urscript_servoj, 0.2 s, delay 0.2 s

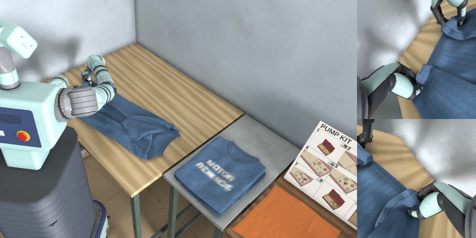R joints 61 13 -35 48 77 -69 -13, 613 -26 16, -2 -4 -100, 54 84 -5, 13, tips 13 27 104, 18 53 106, 3 52 106. L joints 31 2 -37 97 34 -141 133, 452 67 12, -2 -2 -100, -74 -67 3, 2, tips 14 -36 101, 17 -51 104, 4 -51 104. Torso joints 259. Base. Camera -789 -654 1174, 72 5 -69, 12 -99 5
servoj([1.0713, 0.2326, -0.6188, 0.8309, 1.3449, -1.1963, -0.2192]) # right
rq_move(215) # right
set_thumb([0.013, 0.027, 0.104]) # right
set_index([0.018, 0.053, 0.106]) # right
set_middle([0.003, 0.052, 0.106]) # right
servoj([0.5339, 0.0387, -0.6402, 1.6853, 0.6012, -2.4583, 2.3192]) # left
rq_move(248) # left
set_thumb([0.014, -0.036, 0.101]) # left
set_index([0.017, -0.051, 0.104]) # left
set_middle([0.004, -0.051, 0.104]) # left
set_torso([0.259])
set_base([0.000, 0.000, 0.0000])

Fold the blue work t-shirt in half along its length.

servoj([1.0518, 0.2475, -0.6186, 0.8614, 1.3448, -1.2015, -0.2122]) # right
rq_move(255) # right
set_thumb([0.013, 0.032, 0.104]) # right
set_index([0.018, 0.043, 0.105]) # right
set_middle([0.003, 0.043, 0.105]) # right
servoj([0.5256, 0.0282, -0.6464, 1.6850, 0.5945, -2.4629, 2.3249]) # left
rq_move(255) # left
set_thumb([0.015, -0.045, 0.098]) # left
set_index([0.017, -0.040, 0.101]) # left
set_middle([0.003, -0.047, 0.103]) # left
